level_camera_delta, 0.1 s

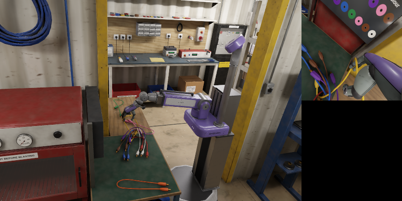R -110 972 1562, -6 100 0, -96 -5 -27, 50, tips 15 15 122, 24 80 123, 6 80 123, -9 31 78, -19 32 70. Base. Camera 1157, 3 45 89, 100 -8 0

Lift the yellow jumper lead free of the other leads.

R515469504513500479501t500500500i500501500m500500500r500500500l501500500 B500500500
